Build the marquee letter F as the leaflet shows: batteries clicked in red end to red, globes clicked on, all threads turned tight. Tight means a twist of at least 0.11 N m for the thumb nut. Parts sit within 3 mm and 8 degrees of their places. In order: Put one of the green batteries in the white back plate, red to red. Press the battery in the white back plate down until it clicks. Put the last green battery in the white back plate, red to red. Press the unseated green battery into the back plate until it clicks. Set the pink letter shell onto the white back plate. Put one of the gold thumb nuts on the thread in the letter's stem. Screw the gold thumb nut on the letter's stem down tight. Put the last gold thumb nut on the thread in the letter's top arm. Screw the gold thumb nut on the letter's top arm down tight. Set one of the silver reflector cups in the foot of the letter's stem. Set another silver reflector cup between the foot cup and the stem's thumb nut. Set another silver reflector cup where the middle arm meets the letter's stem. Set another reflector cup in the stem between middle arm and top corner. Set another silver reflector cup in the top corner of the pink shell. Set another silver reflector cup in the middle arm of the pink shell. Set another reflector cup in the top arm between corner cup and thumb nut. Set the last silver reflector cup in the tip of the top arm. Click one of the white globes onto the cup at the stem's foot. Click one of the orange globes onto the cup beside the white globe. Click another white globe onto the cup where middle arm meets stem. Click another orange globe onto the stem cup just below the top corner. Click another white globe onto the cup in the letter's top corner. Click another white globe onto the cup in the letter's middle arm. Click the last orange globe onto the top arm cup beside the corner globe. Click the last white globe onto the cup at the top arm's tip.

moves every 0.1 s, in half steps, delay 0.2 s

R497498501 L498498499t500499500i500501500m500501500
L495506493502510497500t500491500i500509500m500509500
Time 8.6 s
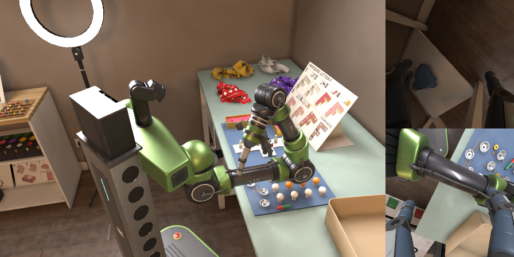C534 R535674446500600500575501566126t500425646i512574647m488574647e578698464 L558830600543588522435546440126t500575645i512426647m488426647e471759558

L490518481506526494500t500488500i500512500m500512500
L476536461512550491500t500489500i500511500m500511500
L460552440519574488500t500489500i500511500m500511500
L438562423524598486500t500489500i500511500m500511500
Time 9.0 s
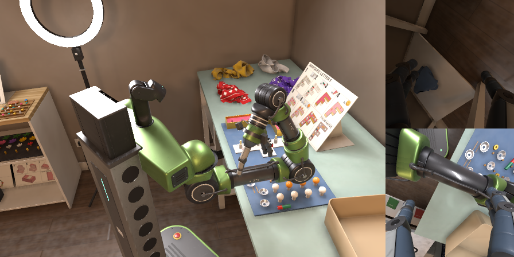C534 R535674446499600500575501566126t500425646i512574647m488574647e578698464 L557833597547586518430550449109t500564646i512438647m488438647e468762556

L416562413529614489500t500489500i500511500m500511500
L395554410532622493500t500489500i500511500m500511500
L377544413536626498500t500489500i500511500m500511500
L363532422536624505500t500489500i500511500m500511500
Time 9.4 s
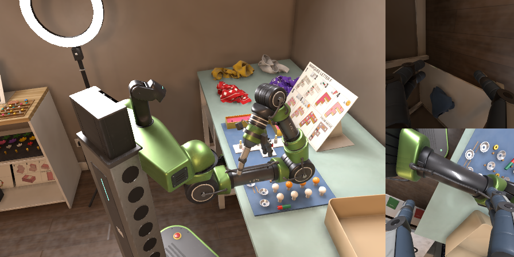C534 R535674446499600500575501566126t500425646i512574647m488574647e578698464 L546842584558581499419558503083t500551646i512451647m488451647e451775546

L353520434538622510500t500500499i500501500m500501500
L346506451541618517500t500491499i500507499m500507499
L340492466543614522500t500496500i500504500m500504500
L339478484544610528500t500495500i500505500m500505500
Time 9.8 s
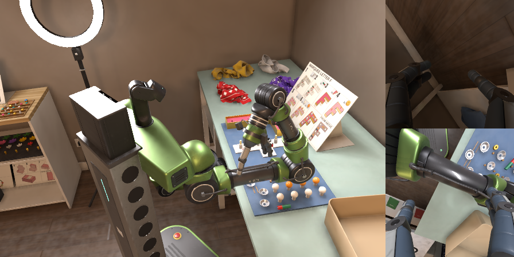C534 R535674446499600500575501566126t500425646i512574647m488574647e578698464 L523846573547586479442548565067t500543645i512458647m488458647e429783535

L341466499544602532500t500490498i500508499m500508499
L351458511544592536500t500479495i500516497m500516497
L364450521541580537500t500501500i500499500m500499500
L389452524537564533500
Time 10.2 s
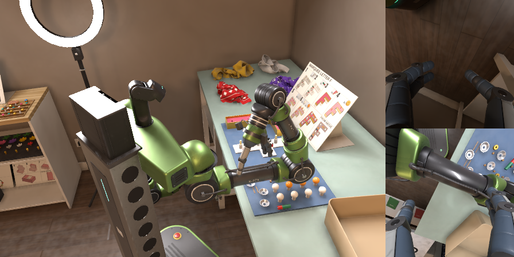C534 R535674446500600500575501566126t500425646i512574647m488574647e578698464 L496842572520596482485522597043t500529644i512469646m488469646e411785526

L417458524529548526500
L447472516518530517500t500505501
L472484509i500499500m500499500
hold
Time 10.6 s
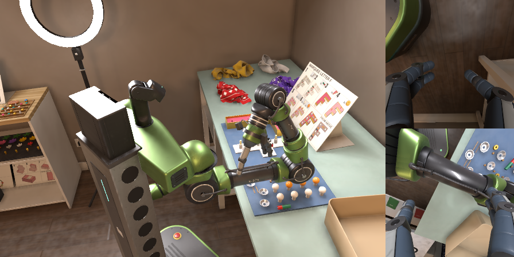C534 R535674446500600500575501566126t500425646i512574647m488574647e578698464 L481835576501600496514504599056t500537645i512464646m488464646e401784521

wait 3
R497498498 L498498499
R497492498e500494500 L498492499e502494501
R497486498e499488502 L498484499e502486501
R497476501e499478502 L500476500e502476501
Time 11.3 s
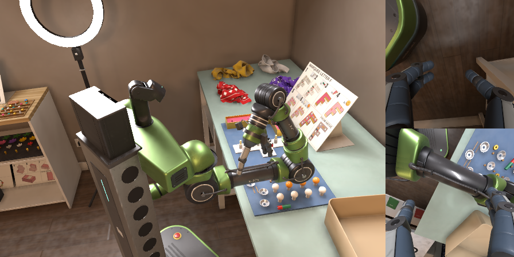C534 R535674446500600500575501566126t500425646i512574647m488574647e578698464 L479835577500600497516503599057t500537645i512464646m488464646e401783520

R497468501e499470502 L500468500e502468501
R497460501e499462502 L500460500e502460501
R498452499e499454502 L500452500e502452501
R498444499e499446502 L498444499e502446501
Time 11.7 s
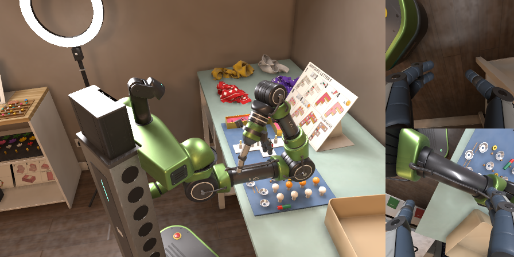C534 R535670446500600500575501566126t500425646i512574647m488574647e578694464 L479831577500600497516503599057t500537645i512464646m488464646e401779520

R498436499e499438502 L498436499e502444501
R497432501e501432503 L498432499e502444501
R497432501e501434503 L497434501e502444501
R496438500e499440502 L499440502e502444501
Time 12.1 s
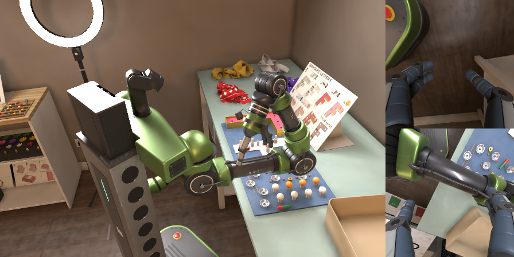C534 R535661446500600500575501566126t500425646i512574647m488574647e578684464 L479821577500600497516503599057t500537645i512464646m488464646e401770520

R497440498e499442502 L499442502e502444501
R497442498e500444500 L500442500e502444501
R498442499e499444502 L498442499e502444501
R497444501e499448502 L498444499e500444500
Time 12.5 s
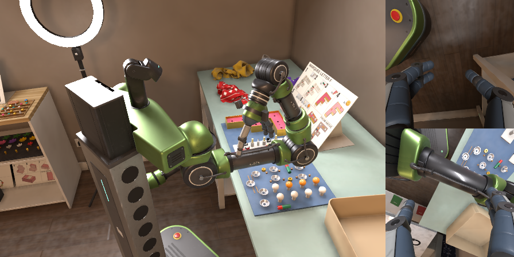C534 R535651446500600500575501566126t500425646i512574647m488574647e578674464 L479812577500600497516503599057t500537645i512464646m488464646e401761520

R497444501e499446502 L498444499e500444500
R497446501e499448502 L498446499e502444501
R498444499e499446502 L500444500e502444501
R498444499e499446502 L500444500e502444501
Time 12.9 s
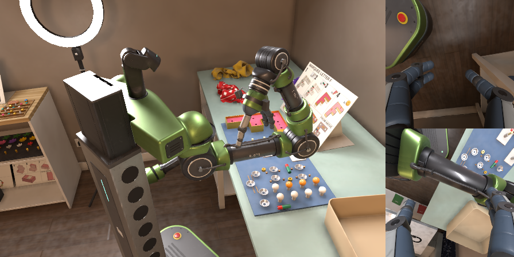C534 R535642446500600500575501566126t500425646i512574647m488574647e578665464 L479802577500600497516503599057t500537645i512464646m488464646e401752520

R497440498e499442502 L500442500e502444501
R496442500e499444502 L498442499e502444501
R496444500e499446502 L497444501e500444500
R497446501e499448502 L497446501e500444500
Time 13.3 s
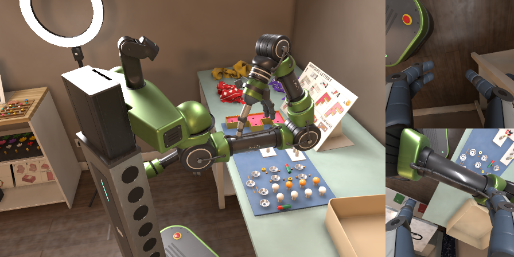C534 R535633446500600500575501566126t500425646i512574647m488574647e578656464 L479793577500600497516503599057t500537645i512464646m488464646e401743520

R498442499e499446502 L497442501e502444501
R498442499e499444502 L498442499e502444501
R497442498e499446502 L498444499e502444501
R496442500e499444502 L498442499e502444501
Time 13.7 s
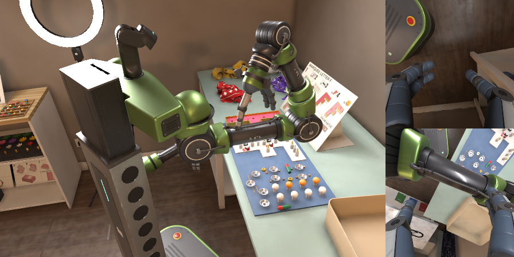C534 R535624446499600500575501566126t500425646i512574647m488574647e578647464 L479784577500600497516503599057t500537645i512464646m488464646e401733520

R496444500e499446502 L498444499e502444501
R497444501e499446502 L500444500e502444501
R497444501e499446502 L500444500e502444501
R497442501e499444502 L500442500e502444501
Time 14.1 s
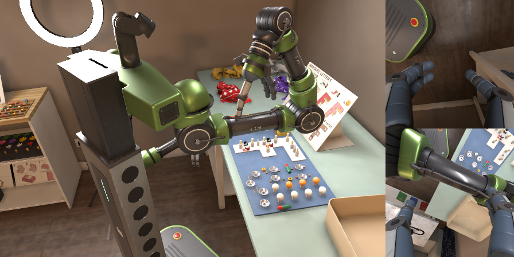C534 R535614446500600500575501566126t500425646i512574647m488574647e578638464 L479775577500600497516503599057t500537645i512464646m488464646e401724520

R497442498e499446502 L497442501e502444501
R497442498e499444502 L497442501e502444501
R497442498e499446502 L497444501e502444501
R497444501e499446502 L498444499e502444501
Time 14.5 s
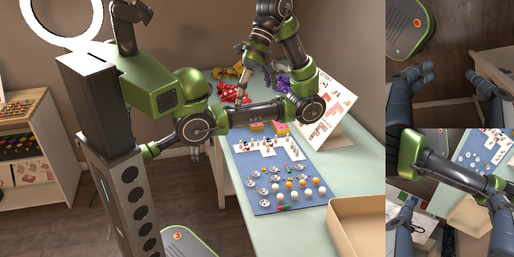C534 R535605446499600500575501566126t500425646i512574647m488574647e578629464 L479766577500600497516503599057t500537645i512464646m488464646e401715520

R497444501e499446502 L498446499e502444501
R497444501e499446502 L498444499e502444501
R496442500e499444502 L498442499e502444501
R496442500e499446502 L498442499e502444501
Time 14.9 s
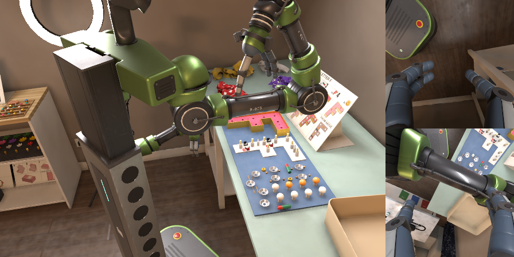C534 R535596446500600500575501566126t500425646i512574647m488574647e578620464 L479757577500600497516503599057t500537645i512464646m488464646e401706520

R497442498e499444502 L498442499e502444501
R497442498e499444502 L497442501e502444501
R498444499e499446502 L497444501e502444501
R497446501e499448502 L497446501e502444501
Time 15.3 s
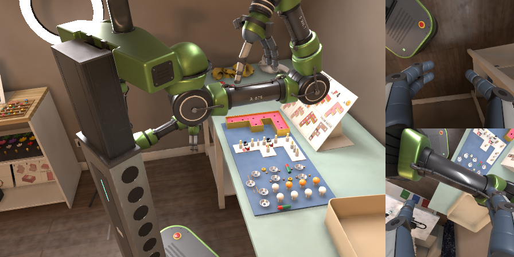C534 R535587446500600500575501566126t500425646i512574647m488574647e578610464 L479748577500600497516503599057t500537645i512464646m488464646e401697520

R497450501e499452502 L498450499e502444501
R496456500e499458502 L498456499e502444501
R496462500e499466502 L498464499e502454501
R496472500 L498472499e502466501
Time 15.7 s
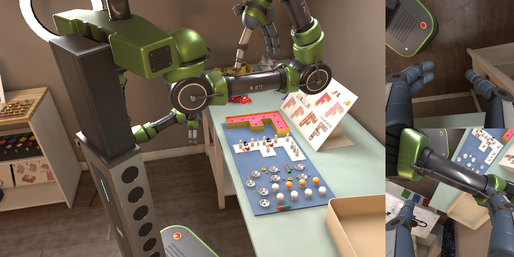C534 R535579446500600500575501566126t500425646i512574647m488574647e578602464 L479739577500600497516503599057t500537645i512464646m488464646e401688520

R496482500 L498482499e502482501
hold
R498494499
hold
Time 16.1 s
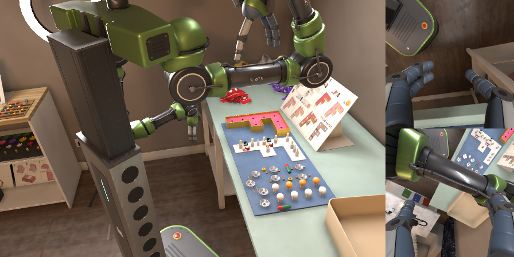C534 R535575446500600500575501566126t500425646i512574647m488574647e578599464 L479735577499600497516503599057t500537645i512464646m488464646e401684520

hold
hold
hold
R496494500 L497494501
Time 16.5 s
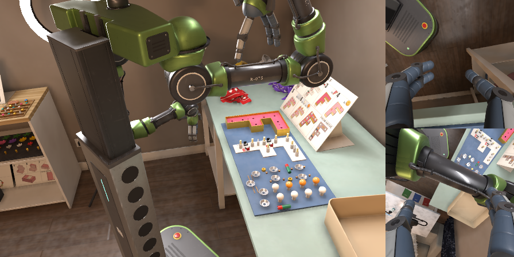C534 R536574446500600500575501566126t500425646i512574647m488574647e578599464 L479735577500600497516503599057t500537645i512464646m488464646e400684520

R496484500e498486503 L497484501e502484501
R496468500e498470503 L497470501e502470501
R496452500e499454502 L498452499e502454501
R496440500e501442503 L498440499e503448502
R496432500e501436503 L498432499e503446502
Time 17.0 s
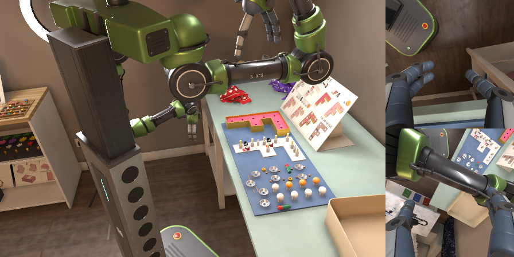C534 R536570446500600500575501566126t500425646i512574647m488574647e578595464 L479731577500600497516503599057t500537645i512464646m488464646e401680520

R496436500e501438503 L497436501e503446502
R496440500e499442502 L497440501e503446502
R497444501e499446502 L497444501e502446501
R498442499e499446502 L500444500e502446501
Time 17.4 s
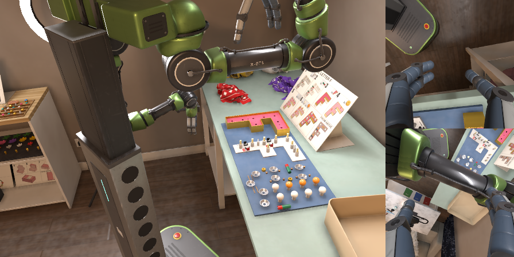C534 R535561446500600500575501566126t500425646i512574647m488574647e578587464 L479722577500600497516503599057t500537645i512464646m488464646e401673520

R497446498e499448502 L498446499e502446501
R497446498e499448502 L498446499e502446501
R496444500e499446502 L498444499e502446501
R496444500e499448502 L498446499e502446501
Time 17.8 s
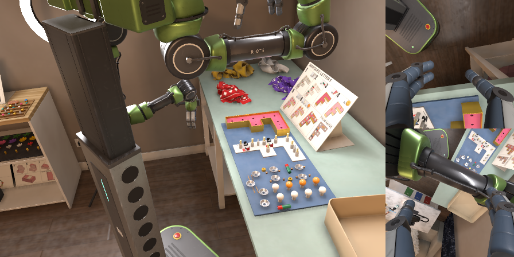C534 R535551446500600500575501566126t500425646i512574647m488574647e578575464 L479712577500600497516503599057t500537645i512464646m488464646e401662520

R496446500e499448502 L497446501e502446501
R496446500e499448502 L497446501e502446501
R496446500e499448502 L497446501e502446501
R496452500e499454502 L498452499e502446501
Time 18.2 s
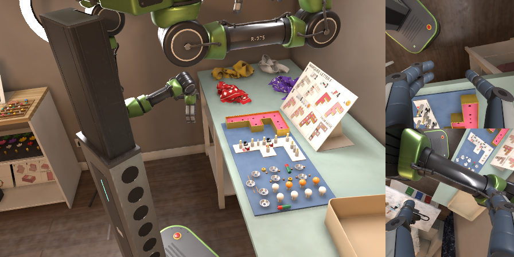C534 R535542446500600500575501566126t500425646i512574647m488574647e578567464 L479703577500600497516503599057t500537645i512464646m488464646e401653520

R496464500e499466502 L498464499e502452501
hold
R498490499
hold
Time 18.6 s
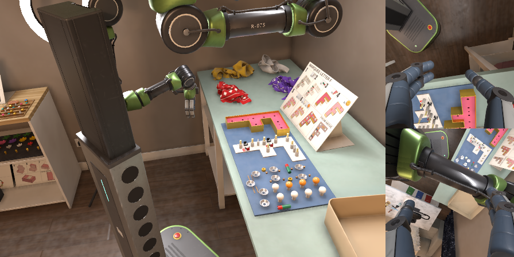C534 R535536446500600500575501566126t500425646i512574647m488574647e578560464 L479697577500600497516503599057t500537645i512464646m488464646e401645520

hold
hold
hold
hold
B500500495
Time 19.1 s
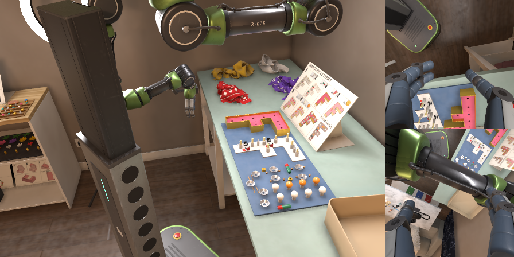C534 R536536446500600500575501566126t500425646i512574647m488574647e578560464 L480696577500600497516503599057t500537645i512464646m488464646e401645520

R496498500 B500499487
B499498478
B499497470
B498497461
B498496453
